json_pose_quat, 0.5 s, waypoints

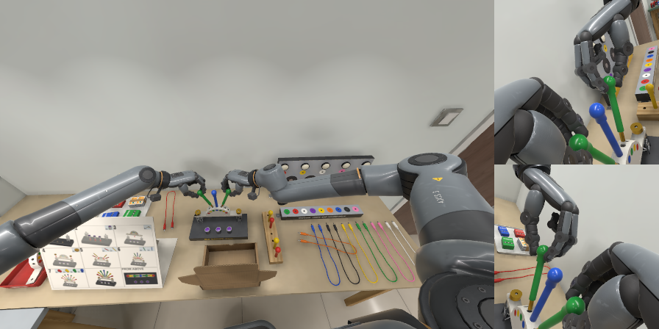R 562 -14 254, 7 37 -93, 73 61 30, 11, tips 16 33 122, 25 62 124, 6 59 123, -14 43 56. L 580 105 251, -4 -35 -94, -53 80 -28, 12, tips 17 -31 123, 25 -60 125, 6 -58 123, -14 -43 56. Base. Camera 132 -14 782, 73 -13 -67, -17 -99 0
{"right": {"position": [0.562, -0.014, 0.254], "rotation": [0.041, -0.400, -0.897, -0.186], "gripper": 0.011, "thumb": [0.016, 0.033, 0.122], "index": [0.025, 0.062, 0.124], "middle": [0.006, 0.059, 0.123], "ring": [-0.014, 0.043, 0.056]}, "left": {"position": [0.580, 0.105, 0.251], "rotation": [0.066, 0.268, -0.946, 0.167], "gripper": 0.012, "thumb": [0.017, -0.031, 0.123], "index": [0.025, -0.060, 0.125], "middle": [0.006, -0.058, 0.123], "ring": [-0.014, -0.043, 0.056]}, "base": [0.000, 0.000, 0.000]}

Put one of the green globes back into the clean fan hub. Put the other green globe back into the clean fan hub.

{"right": {"position": [0.564, -0.009, 0.243], "rotation": [0.041, -0.399, -0.897, -0.186], "gripper": 0.000, "thumb": [0.021, 0.056, 0.113], "index": [0.024, 0.047, 0.118], "middle": [0.006, 0.049, 0.118], "ring": [-0.013, 0.043, 0.056]}, "left": {"position": [0.581, 0.102, 0.243], "rotation": [0.067, 0.269, -0.946, 0.167], "gripper": 0.000, "thumb": [0.021, -0.055, 0.114], "index": [0.024, -0.044, 0.119], "middle": [0.006, -0.048, 0.118], "ring": [-0.013, -0.043, 0.056]}}
